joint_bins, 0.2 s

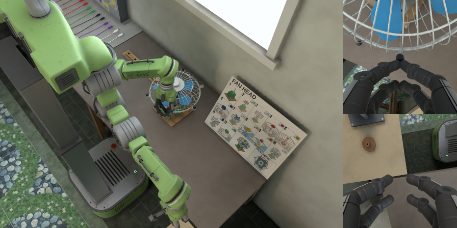R joints 98 2 85 29 114 155 -67, 15 -662 268, 0 0 -100, 13 99 0, 20, tips 19 -18 146, 18 18 147, -18 19 147, -18 -18 147. L joints -59 20 41 54 76 -151 -112, 299 -276 204, -18 -11 -98, 51 -86 1, 0, tips 19 7 148, 18 -7 148, -18 -7 147, -18 7 147. Torso joints 795. Base. Camera -165 -854 1350, 35 40 -84, 75 -66 0

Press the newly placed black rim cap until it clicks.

128 128 128 128 128 128 128 41 128 128 128 128 128 128 128 128 128 128 128 128 128 128 125 130 126 130 126 0 128 127 127 128 132 127 128 131 126 128 126 126 128 128 128 128
